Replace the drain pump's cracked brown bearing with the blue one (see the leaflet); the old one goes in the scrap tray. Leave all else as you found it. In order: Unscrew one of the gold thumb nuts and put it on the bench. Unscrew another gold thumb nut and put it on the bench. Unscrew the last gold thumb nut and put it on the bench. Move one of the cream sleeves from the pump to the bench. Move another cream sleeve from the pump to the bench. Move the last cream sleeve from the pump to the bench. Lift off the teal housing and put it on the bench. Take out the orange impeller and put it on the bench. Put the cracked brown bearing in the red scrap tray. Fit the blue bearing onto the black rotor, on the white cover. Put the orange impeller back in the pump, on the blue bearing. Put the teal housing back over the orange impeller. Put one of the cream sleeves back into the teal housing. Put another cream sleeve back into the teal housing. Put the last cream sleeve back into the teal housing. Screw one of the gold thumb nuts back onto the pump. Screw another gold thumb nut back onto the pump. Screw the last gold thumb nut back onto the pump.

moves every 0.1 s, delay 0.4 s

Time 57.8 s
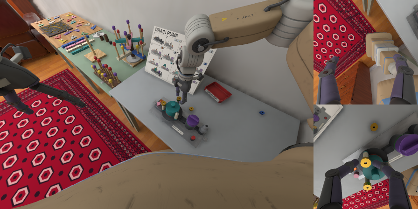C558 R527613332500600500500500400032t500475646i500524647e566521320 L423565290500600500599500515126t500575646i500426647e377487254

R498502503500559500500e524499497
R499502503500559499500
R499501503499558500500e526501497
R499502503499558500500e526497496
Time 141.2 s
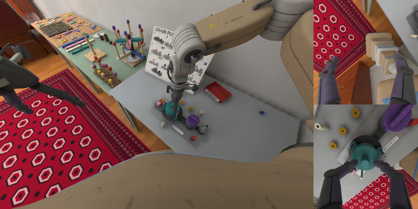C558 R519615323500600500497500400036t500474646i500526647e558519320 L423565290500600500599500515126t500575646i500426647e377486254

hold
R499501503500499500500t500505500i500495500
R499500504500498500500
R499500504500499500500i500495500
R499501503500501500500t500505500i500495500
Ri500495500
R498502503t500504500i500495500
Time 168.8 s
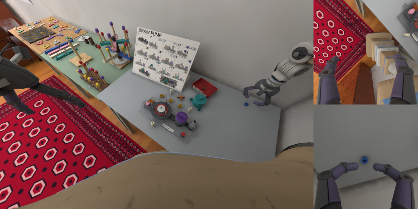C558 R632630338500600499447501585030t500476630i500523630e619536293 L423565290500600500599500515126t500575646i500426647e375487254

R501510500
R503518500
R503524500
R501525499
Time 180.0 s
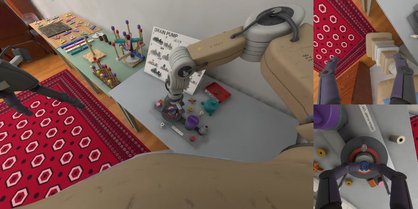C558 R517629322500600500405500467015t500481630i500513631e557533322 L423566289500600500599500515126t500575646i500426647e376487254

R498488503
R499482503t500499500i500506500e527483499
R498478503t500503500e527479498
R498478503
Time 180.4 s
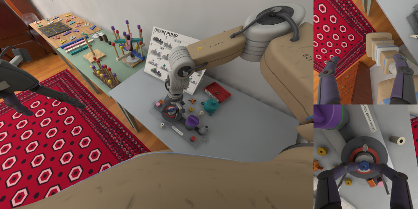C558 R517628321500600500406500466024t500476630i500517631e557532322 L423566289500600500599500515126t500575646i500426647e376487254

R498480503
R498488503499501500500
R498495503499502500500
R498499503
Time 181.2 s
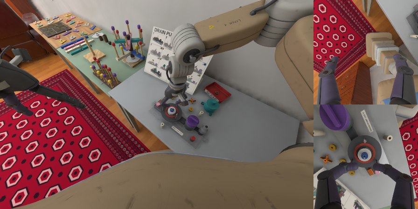C558 R517614321500600500405500468030t500476630i500523631e558522321 L423566289500600500599500515126t500575646i500426647e376487254

Rt500472516i500531516
Rt500458514i500539514
Rt500466506i500534506
Rt500477500i500524500
hold
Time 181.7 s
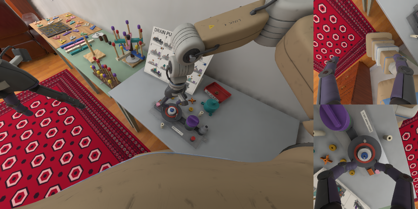C558 R517614321500600500405500468055t500464640i500536641e558522321 L423566289500600500599500515126t500575646i500426647e376487254

Rt500495499
hold
R501497505t500512500i500488500
R507491509500498500500
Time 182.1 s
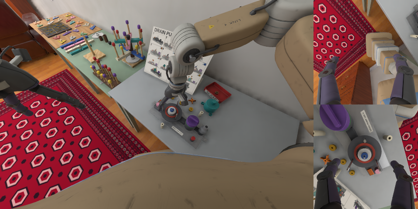C558 R517614321500600500405500468126t500427647i500573647e558522321 L423566289500600500599500515126t500575646i500426647e376487254

R514485514500496500500t500511499i500490499
R521483518500494499500t500507499i500491499
R526484521500493499500t500506500i500490500
R528486523500493499500t500505500i500489500e549486489
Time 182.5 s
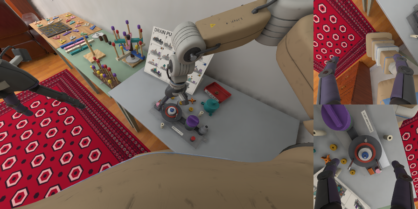C558 R519612323500600500406499467113t500435647i500565648e560521320 L423566289500600500599500515126t500575646i500426647e376487254

R529490524500493499500t500505500i500488500e547487487
R528495524500492499500t500507500i500489500e545493488
R529502524500492499500t500507500i500489500e544500489
R530509524500493499500t500508500i500488500
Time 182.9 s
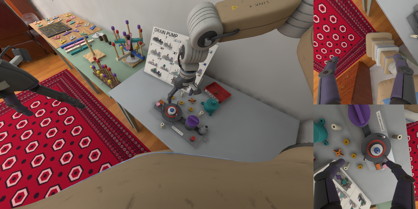C558 R530605330500600500409500458093t500443646i500554647e570515318 L423566289500600500599500515126t500575646i500426647e376487254

R527518521500493499500t500508500i500488500
R522525518501494500500t500508500i500488500 L497500504
R517531516501496500500t500508500i500495500
R513536512500497499500t500511500i500495500
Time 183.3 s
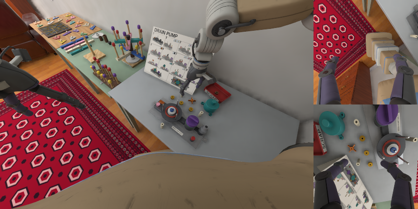C558 R543605340500600500415500448072t500452646i500540647e578514316 L423566289500600500599500515126t500575646i500426647e376487254

R508537509500498499500t500512500
R505538507t500502500i500494499
R502534505501499500500t500504499i500489498
R501527504i500497499
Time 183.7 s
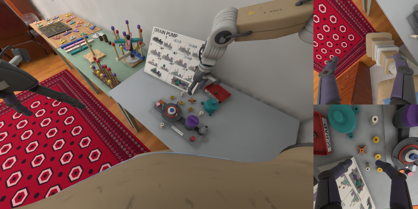C558 R551617345500600499419500442051t500463646i500531647e581522318 L423566289500600500599500515126t500575646i500426647e376487253

R500518503t500507499i500495499e518507495
Rt500502500i500506501e519503494
Ri500505501
Rt500499501
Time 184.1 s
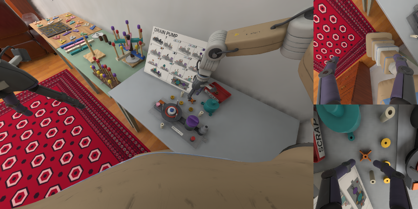C558 R553631346500600500420500440036t500469646i500522646e580531319 L423566289500600500599500515126t500575646i500426647e376487253

R499501502
R499505502500501500500t500504500i500495500
R499510501500504500500t500505500i500495500
R499513501500505500500t500505500i500495500
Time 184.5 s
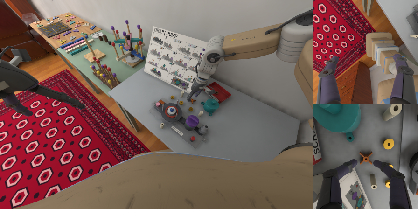C558 R553633347500600500420500440039t500472646i500527646e580532319 L423566289500600500599500515126t500575646i500426647e376487253

R499514502500505500500t500505500i500495500
R499512502500504499500t500505500i500495500
Rt500505500i500495500
Rt500505500i500495500
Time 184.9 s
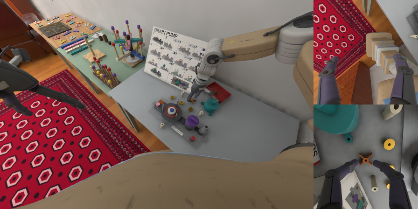C558 R553636346500600500417500444030t500476646i500523647e580534320 L423566289500600500599500515126t500575646i500426647e376487253

Rt500505500i500495500
Rt500505500i500495500
Rt500505500i500495500
Rt500505498i500492497
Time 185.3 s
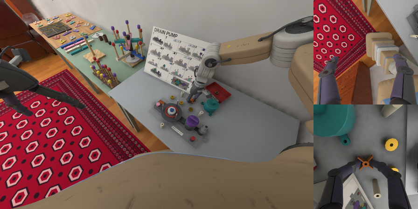C558 R553639346501600500415501447019t500482646i500517647e579536320 L423566289500600500599500515126t500575646i500426647e376487253

Rt500516492i500475487
Rt500526485i500461475
Rt500529482i500459471
R499495502t500529483i500459472
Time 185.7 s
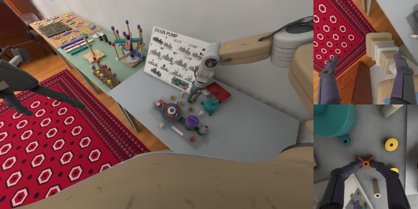C558 R553639346501600500415501447012t500486647i500515647e579536320 L423566289500600500599500515126t500575646i500426647e376487253

R498484502
R495471499499497500500t500528484
R488459495499493500500e525469489
R480456490500487500500e519467489
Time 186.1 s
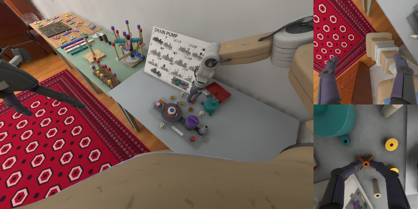C558 R553638346501600501415501447008t500488645i500513646e579535320 L423566289500600500599500515126t500575646i500426647e376487253

R472458484499480500500
R465465480499474499500
R460472477499470499500
R457480475499467500500
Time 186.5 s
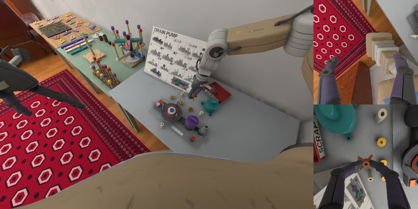C558 R549622343500600501421501439008t500488645i500513646e580524318 L423566289500600500599500515126t500575646i500426647e376487253

R456487474499466500500
R458497475499468500500e492491498
R464509480500473500500
R475516487500482500500
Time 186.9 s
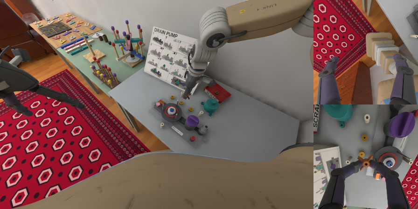C558 R533608332500600501454501411008t500488645i500513646e571514318 L423566289500600500599500515126t500575646i500426647e376487254

R488517495499492500500
R497513502
R500507503500500500500
hold
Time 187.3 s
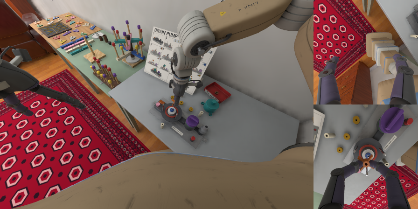C558 R518610322500600501493501400008t500488645i500513646e558514318 L423566289500600500599500515126t500575646i500426647e376487254

hold
hold
R498506504500502500500
R498510505500503500500
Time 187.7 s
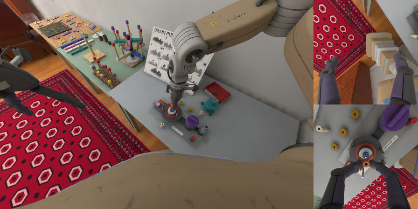C558 R518613321500600500494500400008t500488645i500513646e557516319 L423566289500600500599500515126t500575646i500426647e376487254

R498511504500504499500
R498510503500503499500
R498510503500502500500
R498510504
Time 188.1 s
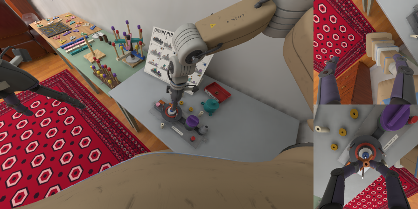C558 R518615322500600500492500400008t500488645i500513646e557518319 L423566289500600500599500515126t500575646i500426647e376487254

R499509504
R499509503
hold
R500507502
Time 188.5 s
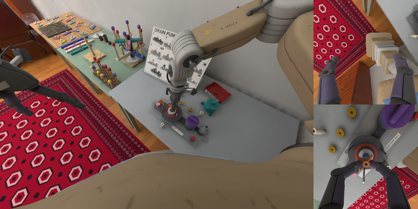C558 R518619322500600500489500401008t500488645i500513646e556521320 L423566289500600500599500515126t500575646i500426647e376487254

hold
hold
R500499502
R500492502
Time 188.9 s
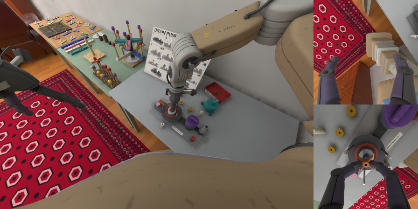C558 R518620323499600500488500401008t500488645i500513645e557521321 L423566290500600500599500515126t500575646i500426647e376487254

R499487503
R498485503
R498491502
R498498502
hold
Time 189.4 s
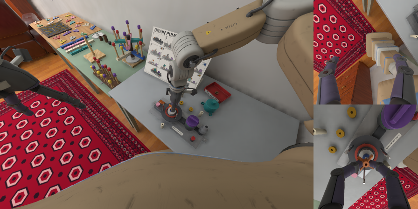C558 R518617322500600500489500401008t500488645i500513645e557519320 L423566289500600500599500515126t500575646i500426647e376487254

hold
R499505503
R499509503
R498511503
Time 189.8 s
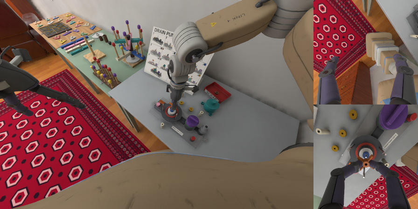C558 R518613322500600500489500401008t500488645i500513645e558517319 L423566289500600500599500515126t500575646i500426647e376487254

R499512503
R499511503
R499510503
R498510503e519500500
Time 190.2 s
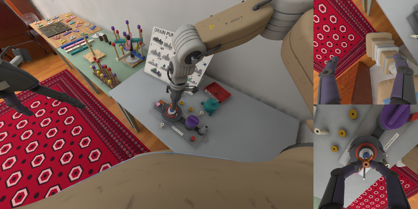C558 R518616322500600500489500401008t500488645i500513645e557519320 L423566289500600500599500515126t500575646i500426647e376487254

R498509503e520500500
Re523502501
R499503503
hold
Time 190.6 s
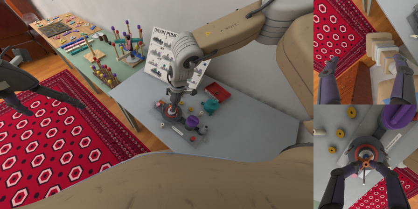C558 R518620322500600500489500401008t500488645i500513645e556521320 L423566289500600500599500515126t500575646i500426647e376487254

hold
R498505503
R498509503
R499510503
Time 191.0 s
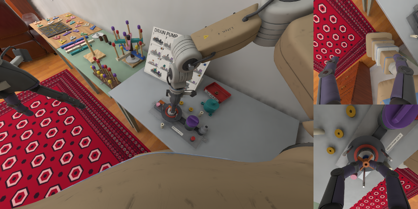C558 R518621322500600500489500401008t500488645i500513645e556522320 L423566289500600500599500515126t500575646i500426647e376487254

R499509503
R499511503
R499513503
R499513503
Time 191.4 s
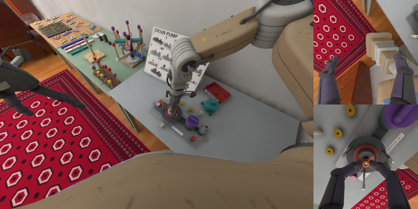C558 R518623322500600500489500401008t500488645i500513645e556524321 L423566289500600500599500515126t500575646i500426647e376487254

hold
hold
R499506503
R499502503
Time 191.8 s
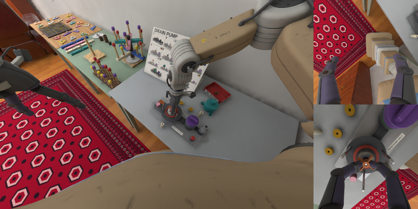C557 R518624323500600500489500401008t500488645i500513644e556524322 L423567290500600500599500515126t500575646i500426647e376487255

R499500503
R498499503500500499500
hold
hold
hold
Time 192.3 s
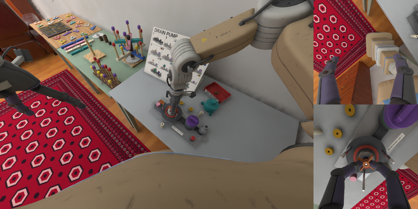C558 R518623322500600500489500401008t500488645i500513645e556524321 L423566290500600500599500515126t500575646i500426647e376487254

R499500503500501500500t500522488i500467481
R499500503500502500500t500508497i500488496
R499499503t500499500i500501500
R498498503t500497500i500503500
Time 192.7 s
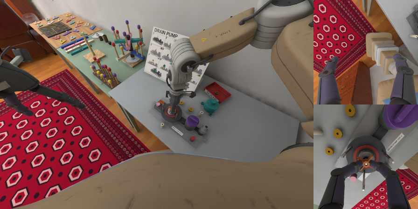C558 R518623322500600500489500401008t500488645i500513645e556524321 L423566289500600500599500515126t500575646i500426647e376487254

R498491503t500495499i500504499
R499484503t500483500i500515500
R499478503i500516500
R500475503t500489501i500511501e529476493
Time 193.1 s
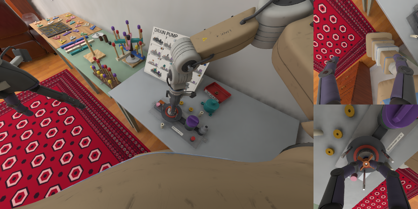C558 R518622322500600500487500401014t500486645i500516646e556523321 L423566289500600500599500515126t500575646i500426647e376487254

R514477506500503499500e541479492
R529484508499507499500e554486492
R540492510499509500500
R545499511500509500500
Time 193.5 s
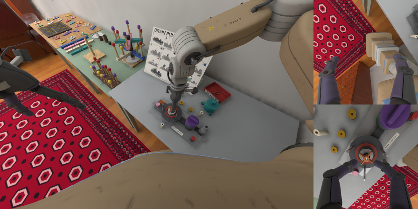C558 R518612322500600500487500401044t500470646i500530646e558516319 L423566289500600500599500515126t500575646i500426647e376487254

R546504512500509499500
R546505512500510499500
R547507511499510499500
R547509511499510499500
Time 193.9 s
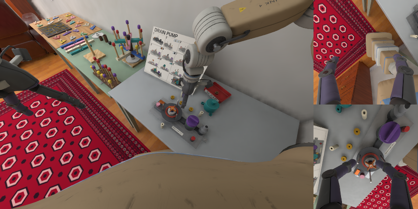C558 R535608325499600500475500403045t500469646i500531647e574512316 L423566289500600500599500515126t500575646i500426647e376487254

R546511512500510499500e556511473
R545512512501510499500e555516471
R542514510500509499500e551522472
R538516509500508499500
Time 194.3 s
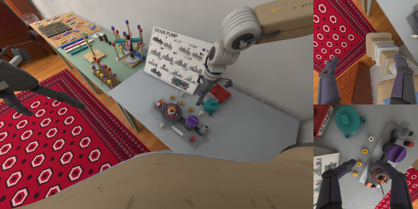C558 R555610329500600499461499408045t500469646i500531647e591515312 L423566289500600500599500515126t500575646i500426647e376487254

R527517508500506499500
R514515505
R505509504500501499500
hold
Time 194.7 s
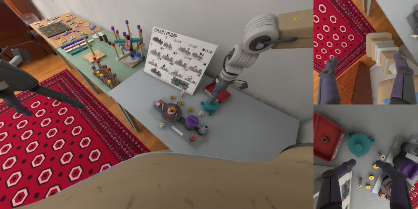C558 R574616333500600499449499414045t500469646i500531647e604521306 L423566289500600500599500515126t500575646i500426647e375487254

hold
hold
hold
hold
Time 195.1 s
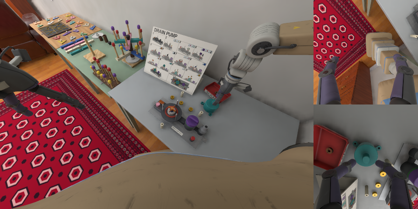C558 R578620334500600499446500416045t500469646i500531647e605524305 L422566289500600500599500515126t500575646i500426647e375487253

R498500502
hold
R498500501
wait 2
R498507502t500505500i500495500
R498514502501499500500e520517486
R499517502501498500500t500505500i500495500e522519485
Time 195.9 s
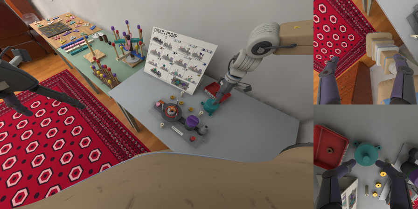C558 R578620334501600500447500415045t500469646i500531647e606523305 L423566289500600500599500515126t500575646i500426647e375487254

R499515501t500505500i500495500
R498509501t500505500i500495500
Rt500505500i500495500
Rt500505500i500495500
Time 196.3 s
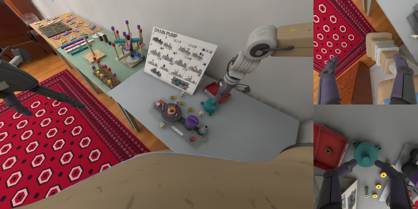C558 R578623334500600500448501415037t500473646i500527647e606527306 L423566289500600500599500515126t500575646i500426647e375487254

Rt500505500i500495500
Rt500505500i500495500
Rt500505500i500495500
Rt500503499i500494498
